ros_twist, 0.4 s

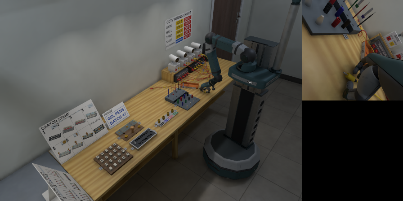R 88 -341 -3, -20 -8 -98, 34 -94 1, 13, tips 17 27 107, 17 67 107, 6 43 74. Base. Camera 1562 763 1243, -48 -65 -59, -77 63 -6

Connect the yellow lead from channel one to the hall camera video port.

twist: {linear: {x: 0.001, y: -0.001, z: -0.001}, angular: {x: 0.00, y: 0.01, z: -0.01}}
gripper: {position: 0.005}
thumb: {thumb_x: 0.000, thumb_y: 0.012, thumb_z: 0.000}
index: {index_x: 0.002, index_y: -0.020, index_z: 0.001}
middle: {middle_x: 0.000, middle_y: 0.000, middle_z: 0.000}
cmd_vel: {linear: {x: 0.000, y: 0.000}, angular: {z: 0.000}}
